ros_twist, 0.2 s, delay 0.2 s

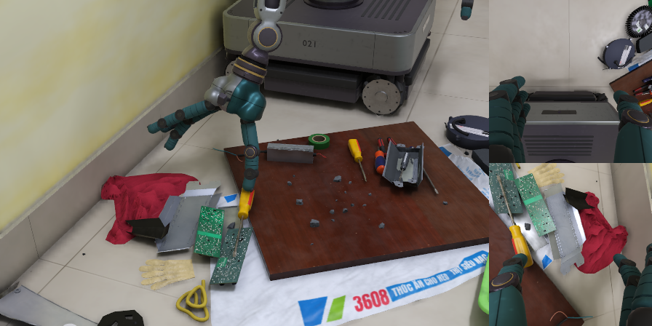R -77 -855 105, -28 -44 -86, -96 7 28, 202, tips 0 -120 232, 37 164 206, 0 117 234, -37 164 206. L 449 -46 338, 0 0 -100, 0 -100 0, 202, tips 0 120 232, 37 -117 234, 0 -117 234, -37 -117 234. Camera 573 -2116 963, -34 78 -52, 92 38 -3

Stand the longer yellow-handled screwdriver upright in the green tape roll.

right_twist: {linear: {x: -0.002, y: 0.037, z: 0.002}, angular: {x: 0.00, y: 0.00, z: 0.00}}
right_gripper: {position: 0.202}
right_thumb: {thumb_x: 0.000, thumb_y: 0.000, thumb_z: 0.000}
right_index: {index_x: 0.000, index_y: 0.000, index_z: 0.000}
right_middle: {middle_x: 0.000, middle_y: 0.000, middle_z: 0.000}
right_ring: {ring_x: 0.000, ring_y: 0.000, ring_z: 0.000}
left_twist: {linear: {x: 0.000, y: 0.000, z: 0.000}, angular: {x: 0.00, y: 0.00, z: 0.00}}
left_gripper: {position: 0.202}
left_thumb: {thumb_x: 0.000, thumb_y: 0.000, thumb_z: 0.000}
left_index: {index_x: 0.000, index_y: 0.000, index_z: 0.000}
left_middle: {middle_x: 0.000, middle_y: 0.000, middle_z: 0.000}
left_ring: {ring_x: 0.000, ring_y: 0.000, ring_z: 0.000}
